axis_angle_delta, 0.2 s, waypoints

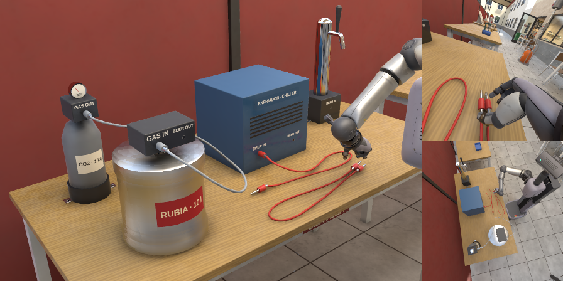R 434 -233 63, 45 -21 -87, -41 -91 0, 23, tips 13 15 104, 12 64 105, 5 37 62, -9 34 55. Base. Camera -375 964 749, 72 -56 -41, -62 -78 -4

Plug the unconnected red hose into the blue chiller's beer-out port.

position: 0.0 0.6 -0.2; rotation: -0.11 -0.18 -0.98 20.7; gripper: 2.2; thumb: 0.0 0.0 0.0; index: 0.0 0.0 0.0; middle: 0.0 0.0 -0.1; ring: 0.0 0.0 -0.1
base: 0.0 0.0 0.0
